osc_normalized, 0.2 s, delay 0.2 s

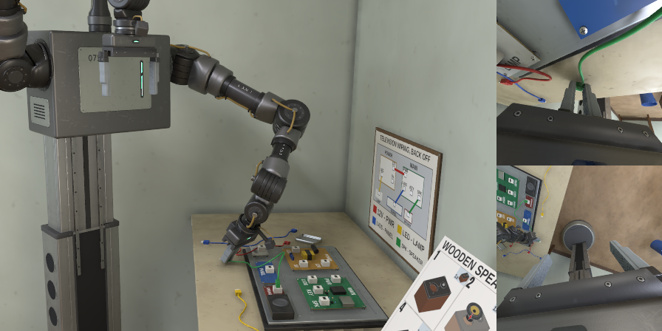R 373 -101 544, 0 0 -100, 0 -100 0, 110. L 287 271 25, -52 -11 -85, 20 -98 0, 15. Base. Camera 1452 -747 640, -71 67 -21, 68 73 2

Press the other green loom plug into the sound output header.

[0.000, 0.000, 0.000, 0.000, 0.000, 0.000, -1.00, 0.141, -0.166, 0.140, 0.094, -0.068, 0.037, 1.00, 0.000, 0.000, 0.000]
